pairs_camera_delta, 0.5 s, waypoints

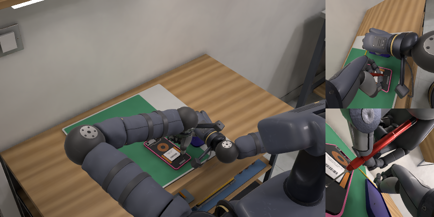R 85 55 1395, -27 -1 96, -50 -85 -15, 0, tips 35 65 102, 21 42 64, 5 40 64, -10 38 59, -22 38 55. L 63 142 1277, -8 84 53, -1 53 -85, 0, tips 18 -36 106, 19 -56 107, 7 -45 62, -10 -43 56, -22 -42 51. Base. Camera 1796, 2 -75 -66

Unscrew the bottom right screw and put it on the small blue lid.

R: position x=+0 y=+0 z=+1 thumb thumb_x=+0 thumb_y=+0 thumb_z=+0 index index_x=+0 index_y=+0 index_z=+1 middle middle_x=+0 middle_y=+0 middle_z=+0 ring ring_x=+0 ring_y=+0 ring_z=+0 little little_x=+0 little_y=+0 little_z=+0 | L: position x=+1 y=+2 z=+1 rotation rx=+0.0 ry=-2.1 rz=-1.8 thumb thumb_x=+1 thumb_y=-9 thumb_z=-5 index index_x=+1 index_y=+6 index_z=-3 middle middle_x=+0 middle_y=+0 middle_z=+0 ring ring_x=+0 ring_y=+0 ring_z=+0 little little_x=+0 little_y=+0 little_z=+0
